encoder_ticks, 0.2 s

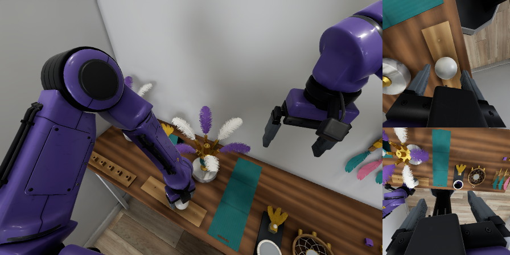R joints 150 39 60 110 100 108 -157, 401 -138 447, 0 0 -100, 0 -100 0, 94. L joints 128 1 24 123 -64 -24 -44, 356 116 78, 0 0 -100, -72 70 0, 70. Torso joints 824. Base. Camera 127 20 740, 66 17 -73, 24 -97 0
3754,2495,2729,3296,3189,3278,262,94,3502,2059,2323,3452,1316,1773,1545,70,824,0,0,2048

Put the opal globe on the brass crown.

3754,2494,2729,3296,3189,3278,263,94,3460,2005,2291,3422,1266,1833,1578,70,824,0,0,2048
